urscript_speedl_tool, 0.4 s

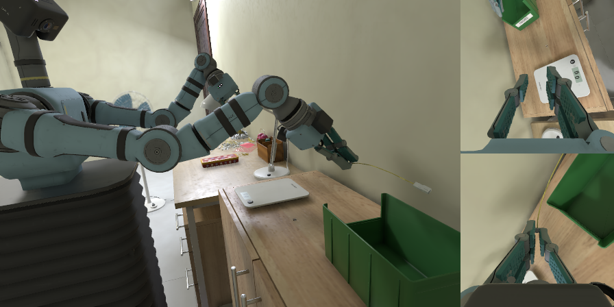R 231 196 566, 68 72 13, -51 59 -63, 6. L 29 114 850, 46 76 -46, -84 54 6, 30. Camera 1195, -3 26 96, 99 11 0

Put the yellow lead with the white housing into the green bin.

speedl(in_tool([0.081, 0.035, 0.018, -0.05, 0.18, 1.03]), a=5) # right
rq_move(255) # right
speedl(in_tool([0.000, 0.000, 0.000, 0.00, 0.00, 0.00]), a=5) # left
rq_move(191) # left
